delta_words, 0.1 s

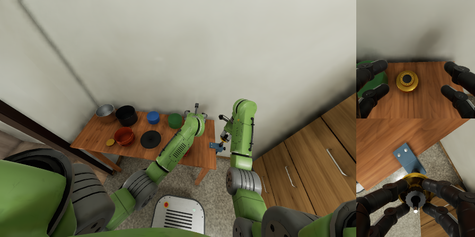R 298 645 369, -1 100 0, 67 0 74, 18, tips 18 -17 147, 18 17 147, -18 17 147, -18 -16 147. L 109 580 482, 17 62 77, 98 0 -21, 73, tips 18 45 147, 18 -45 147, -18 -45 146, -18 44 146. Base. Head 9 52. Camera 1594, 0 78 62, 100 0 0

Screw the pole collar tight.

R right 0 ccw 27 close 2t500501500i500500500m500499500r500500500 L right 0 open 1t500500500i500500500m500500500r500500500 B500500500 E500500
